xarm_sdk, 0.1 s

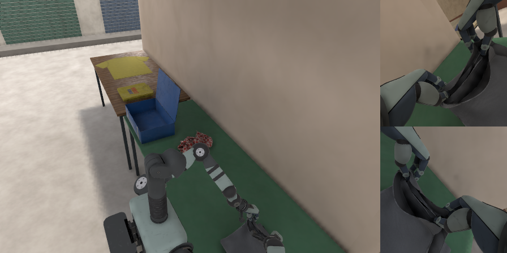R 533 -173 181, -1 20 -98, 97 24 5, 0, tips 16 34 104, 19 47 106, 3 46 105, -11 40 103. L 534 -46 180, 5 -15 -99, -98 18 -8, 0, tips 8 -38 102, 18 -45 105, 2 -49 106, -11 -41 103. Base. Camera -105 -551 1330, 37 71 -59, 89 -45 2
right.set_servo_cartesian([533.1, -172.7, 181.0, 177.3, -11.5, 104.5])
right.set_gripper_position(0)
right.move_thumb(16.2, 34.3, 103.8)
right.move_index(19.1, 47.2, 106.4)
right.move_middle(3.2, 46.4, 104.6)
right.move_ring(-10.6, 40.2, 102.6)
left.set_servo_cartesian([534.1, -46.4, 180.5, -175.6, -8.2, -100.9])
left.set_gripper_position(0)
left.move_thumb(8.0, -38.1, 102.3)
left.move_index(17.5, -45.3, 105.3)
left.move_middle(2.2, -49.0, 105.8)
left.move_ring(-11.1, -41.4, 102.5)
base.move(0.0, 0.0, 0.0)

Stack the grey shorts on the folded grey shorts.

right.set_servo_cartesian([546.5, -172.9, 166.9, 179.6, -11.6, 103.8])
right.move_thumb(16.8, 60.2, 90.1)
right.move_index(15.8, 26.7, 96.5)
right.move_middle(3.8, 38.9, 100.7)
right.move_ring(-10.6, 40.0, 102.5)
left.set_servo_cartesian([547.8, -44.6, 167.1, -177.6, -8.5, -100.6])
left.set_gripper_position(3)
left.move_thumb(16.4, -60.7, 89.7)
left.move_index(16.6, -29.1, 97.2)
left.move_middle(3.6, -38.3, 100.6)
left.move_ring(-11.0, -41.8, 102.3)
